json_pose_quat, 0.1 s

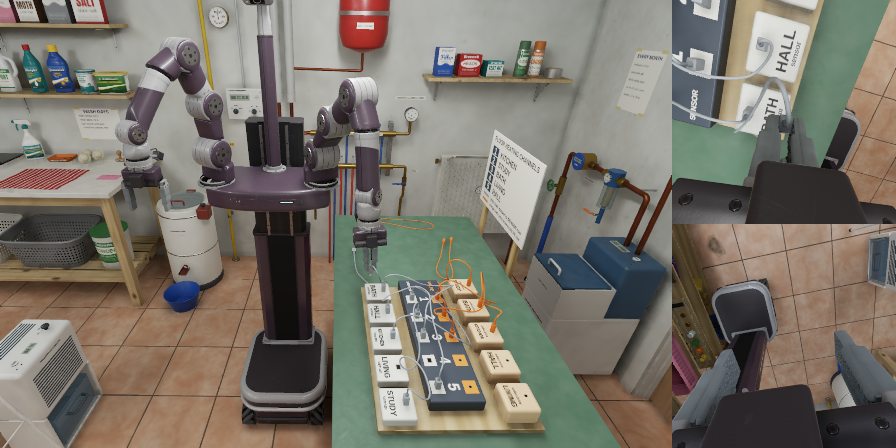R 286 -324 318, 0 0 -100, 0 -100 0, 94. L 360 347 161, 16 6 -99, 10 -99 -5, 12. Base. Camera 1301 241 823, -88 0 -48, -1 100 1
{"right": {"position": [0.286, -0.324, 0.318], "rotation": [0.001, 1.000, 0.000, 0.000], "gripper": 0.094}, "left": {"position": [0.360, 0.347, 0.161], "rotation": [0.029, -0.995, -0.046, -0.081], "gripper": 0.012}, "base": [0.000, 0.000, 0.000]}

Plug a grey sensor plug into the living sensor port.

{"left": {"position": [0.429, 0.351, 0.164], "rotation": [0.026, -0.986, -0.035, -0.159], "gripper": 0.000}}
